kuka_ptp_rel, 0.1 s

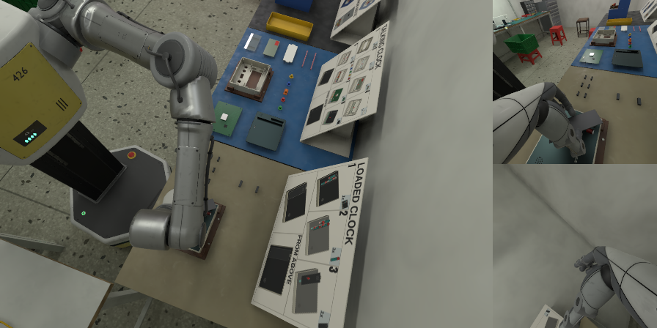R joints 160 32 130 144 -55 -80 -61, 484 -343 1196, 80 59 -14, 59 -81 -6, 104, tips 9 -10 133, 25 112 135, 7 113 135, -11 113 131. L joints 103 19 -107 74 -71 93 37, 564 16 862, 39 15 -91, 74 -63 22, 16, tips 16 -28 122, 17 -72 124, 7 -49 68, -12 -47 61. Torso joints 635. Camera 733 -98 1585, -14 39 -91, 88 46 7

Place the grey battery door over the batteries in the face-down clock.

L: PTP_REL {A1 -1.16, A2 0.59, A3 0.36, A4 -1.69, A5 3.07, A6 0.05, A7 5.67}
L: GRIP(0.9)
